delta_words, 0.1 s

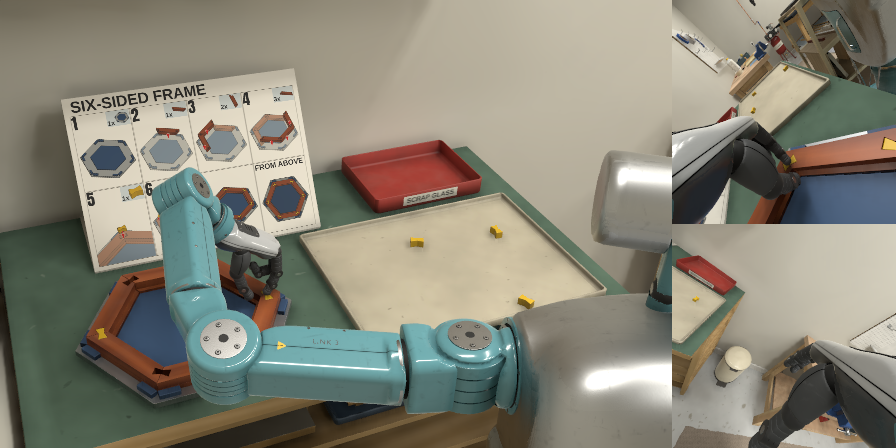R 748 592 1043, 0 100 0, -3 0 100, 96, tips 15 -12 123, 21 106 124, 4 106 125. L -104 843 1061, 0 100 0, -91 0 -42, 6, tips 15 -31 124, 15 -62 125, 6 -44 74. Base. Camera 891, 1 56 83, 100 -3 0

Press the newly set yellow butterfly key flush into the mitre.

R left 1 L right 2 up 4 away 1 tipaway 0 close 6t500497500i500502499m500500499 B500500500
